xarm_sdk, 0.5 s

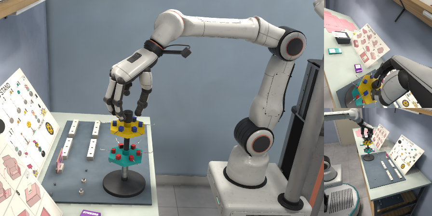R 527 141 279, 0 1 -100, 88 47 1, 38, tips 21 37 176, 34 96 178, 9 96 178, -14 57 94, -30 55 84. Base. Camera 543 1111 721, -11 -91 -40, -99 8 9
arm.set_servo_cartesian([527.3, 141.3, 278.8, 179.6, -0.4, 118.0])
arm.set_gripper_position(236)
arm.move_thumb(21.1, 37.2, 176.2)
arm.move_index(33.5, 96.4, 178.1)
arm.move_middle(8.7, 96.4, 177.7)
arm.move_ring(-14.3, 57.2, 93.8)
arm.move_little(-30.1, 55.2, 84.5)
base.move(0.0, 0.0, 0.0)

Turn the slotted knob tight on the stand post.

arm.set_servo_cartesian([528.2, 139.2, 279.6, 178.8, -1.1, 153.4])
arm.set_gripper_position(239)
arm.move_thumb(21.3, 37.5, 176.2)
arm.move_index(33.3, 96.6, 178.1)
arm.move_middle(8.7, 96.6, 177.8)
arm.move_ring(-14.4, 57.4, 93.5)
arm.move_little(-29.5, 55.1, 84.6)
base.move(0.0, 0.1, 0.0)
